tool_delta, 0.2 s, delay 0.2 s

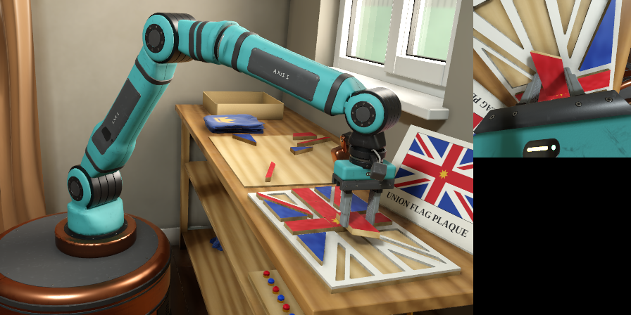R 264 396 885, -1 100 0, -97 0 -23, 46. Camera 1202, 2 30 95, 100 -5 0

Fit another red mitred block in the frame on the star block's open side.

R507501508500500493490
